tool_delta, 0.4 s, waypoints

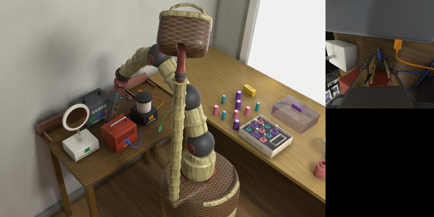R -271 1394 1515, -27 89 -37, 54 46 71, 30. Base. Camera 2221, 1 65 76, 100 -2 0

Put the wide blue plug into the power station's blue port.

R504504509500495491486 B500500500
